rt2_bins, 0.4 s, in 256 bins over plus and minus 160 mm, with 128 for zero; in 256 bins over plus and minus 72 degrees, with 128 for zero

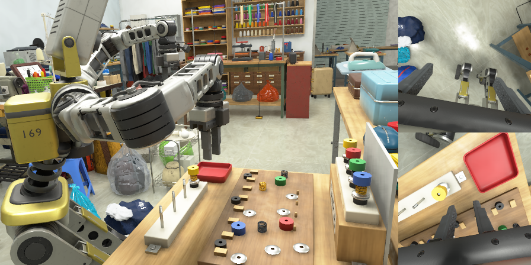R 342 -305 103, 0 0 -100, 83 56 0, 31. L 404 199 212, 0 0 -100, 0 -100 0, 110. Base. Camera 32 -1014 377, 35 89 -27, 92 -38 -6

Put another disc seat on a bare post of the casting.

0 157 128 128 128 128 202 182 128 128 128 128 128 128 0 128 128 128
